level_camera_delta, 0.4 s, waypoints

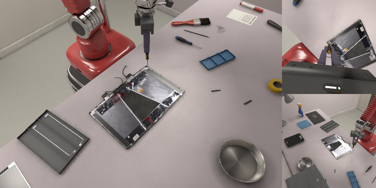R -12 585 662, -4 100 -1, 3 -1 -100, 17. Camera 720, -5 82 58, 100 6 0

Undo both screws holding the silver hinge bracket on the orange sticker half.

R501503498500410500491
